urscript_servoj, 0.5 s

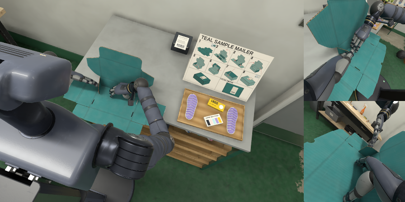R joints 25 18 -45 85 62 -68 -58, 445 -17 835, 1 3 -100, -3 100 3, 96, tips 15 -11 123, 21 106 124, 4 107 125, -13 107 122, -28 102 104. L joints 14 49 -33 101 88 -69 0, 368 181 904, -59 -37 -72, -73 62 28, 27, tips 55 -104 74, 26 -138 103, 3 -153 102, -18 -145 97, -40 -122 86. Torso joints 815. Base. Camera -39 -268 1856, 46 7 -88, 32 -94 10
servoj([0.4398, 0.3226, -0.7800, 1.4865, 1.0806, -1.1946, -1.0145]) # right
rq_move(0) # right
set_thumb([0.015, -0.011, 0.123]) # right
set_index([0.021, 0.106, 0.124]) # right
set_middle([0.004, 0.107, 0.125]) # right
set_ring([-0.013, 0.107, 0.122]) # right
set_little([-0.028, 0.102, 0.104]) # right
servoj([0.2397, 0.8618, -0.5810, 1.7586, 1.5420, -1.1985, -0.0066]) # left
rq_move(184) # left
set_thumb([0.055, -0.104, 0.074]) # left
set_index([0.026, -0.138, 0.103]) # left
set_middle([0.003, -0.153, 0.102]) # left
set_ring([-0.018, -0.145, 0.097]) # left
set_little([-0.040, -0.122, 0.086]) # left
set_torso([0.815])
set_base([0.000, 0.000, 0.0000])

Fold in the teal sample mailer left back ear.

servoj([0.4436, 0.3092, -0.7931, 1.4532, 1.0632, -1.1934, -1.0088]) # right
set_thumb([0.016, -0.008, 0.123]) # right
set_middle([0.002, 0.109, 0.126]) # right
set_little([-0.028, 0.104, 0.102]) # right
servoj([0.2340, 0.7764, -0.6554, 1.9111, 1.1898, -1.0966, 0.4598]) # left
rq_move(177) # left
set_index([0.027, -0.143, 0.097]) # left
set_middle([0.005, -0.153, 0.102]) # left
set_ring([-0.017, -0.145, 0.098]) # left
set_little([-0.040, -0.123, 0.086]) # left
set_base([0.000, 0.000, 0.0002])
